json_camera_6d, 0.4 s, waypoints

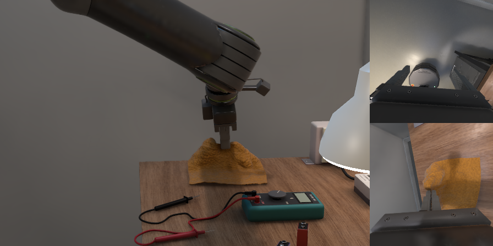R 90 43 1383, 8 79 60, 3 60 -80, 2. L -506 -100 1366, 0 97 24, 98 -5 21, 110. Camera 1190, 0 -97 -24
{"right": {"position": [0.090, 0.043, 1.383], "rotation": [0.996, -0.087, -0.024, 0.034, 0.603, -0.797], "gripper": 0.002}, "left": {"position": [-0.506, -0.100, 1.366], "rotation": [-0.213, -0.231, 0.950, 0.977, -0.054, 0.206], "gripper": 0.110}}

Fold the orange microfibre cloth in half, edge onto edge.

{"right": {"position": [0.092, 0.042, 1.344], "rotation": [0.996, -0.077, -0.037, 0.037, 0.783, -0.621], "gripper": 0.000}, "left": {"position": [-0.506, -0.100, 1.366], "rotation": [-0.212, -0.232, 0.949, 0.977, -0.055, 0.205], "gripper": 0.110}}
